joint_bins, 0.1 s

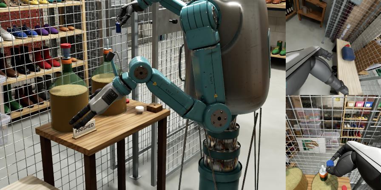R joints 48 63 -20 117 53 -75 85, 559 -326 454, 37 51 -78, 81 -59 0, 10, tips 15 29 124, 16 63 125, 6 45 62. L joints -8 2 37 144 18 -83 89, 385 409 292, 78 -33 -53, -11 -91 41, 96, tips 15 12 123, 21 -106 124, 4 -106 125. Torso joints 282. Base. Camera -132 1377 705, 30 -90 -32, -95 -32 0

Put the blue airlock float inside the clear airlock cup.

131 124 125 125 126 127 127 0 128 128 128 128 128 128 128 128 128 128 128 128 128 128 128 128 255 128 128 128 128 128 128 128 128 128 128 128 128 128
